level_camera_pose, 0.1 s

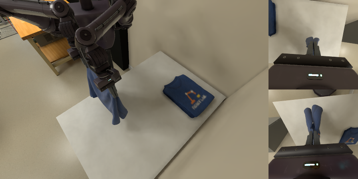R -271 542 513, 12 98 -14, 75 0 66, 3. L -95 540 314, 23 94 -26, -75 0 -66, 3. Base. Camera 942, 0 84 54, 100 0 0
R432635378512598486575500566003 L476635329523594474425500434003 B500500500

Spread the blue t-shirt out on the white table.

R433635378512598486575500566001 L477635329522594474425500434000 B495491510
